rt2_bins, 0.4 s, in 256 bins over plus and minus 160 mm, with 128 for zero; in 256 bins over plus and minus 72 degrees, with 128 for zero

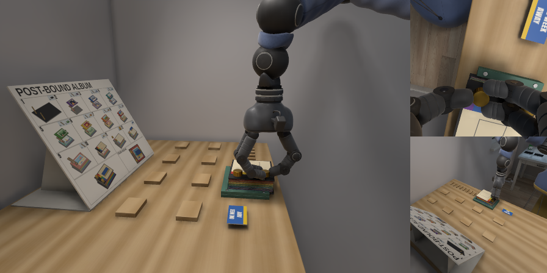R 520 -253 48, -1 0 -100, 86 51 -1, 9, tips 0 -17 158, 15 15 160, -15 14 159. Base. Camera 347 365 295, 46 -85 -23, -88 -48 -1

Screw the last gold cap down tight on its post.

0 128 129 128 127 128 92 255 128 128 128 128 128 128 128 128 128 128 128 128
